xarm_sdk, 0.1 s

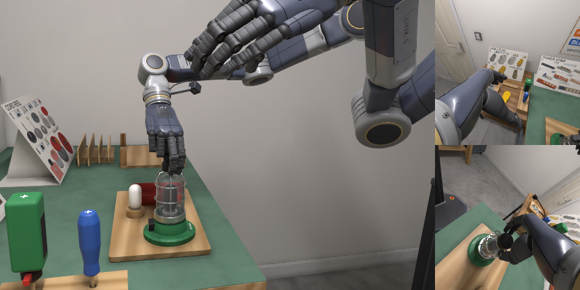R 531 -217 186, 0 0 -100, -17 99 0, 47, tips 16 16 124, 24 76 125, 6 79 125, -10 41 60, -22 41 53. L 500 106 423, 42 -47 -78, -80 -59 -7, 96, tips 15 12 123, 21 -106 124, 4 -106 125, -13 -107 122, -28 -104 102. Base. Camera 623 547 423, -25 -94 -23, -97 24 5
right.set_servo_cartesian([531.2, -217.4, 186.5, 179.8, -0.1, -170.4])
right.set_gripper_position(415)
right.move_thumb(15.5, 16.0, 124.4)
right.move_index(24.1, 76.4, 125.3)
right.move_middle(6.0, 79.4, 125.1)
right.move_ring(-9.9, 41.1, 59.5)
right.move_little(-22.0, 40.6, 53.2)
left.set_servo_cartesian([500.3, 105.5, 423.0, -174.6, -38.6, -56.8])
left.set_gripper_position(850)
left.move_thumb(15.0, 12.0, 123.1)
left.move_index(21.1, -105.6, 124.2)
left.move_middle(4.0, -106.2, 125.3)
left.move_ring(-12.6, -106.9, 121.5)
left.move_little(-28.2, -104.4, 102.2)
base.move(0.0, 0.0, 0.0)

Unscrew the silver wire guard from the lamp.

right.set_servo_cartesian([530.9, -217.4, 188.6, 179.9, -0.1, -170.4])
right.set_gripper_position(406)
right.move_thumb(15.0, 16.2, 124.1)
right.move_index(24.1, 76.7, 125.3)
right.move_middle(6.0, 77.4, 125.1)
right.move_ring(-9.9, 40.1, 64.5)
right.move_little(-21.0, 39.8, 56.9)
left.set_servo_cartesian([500.1, 105.3, 423.0, -174.6, -38.6, -56.7])
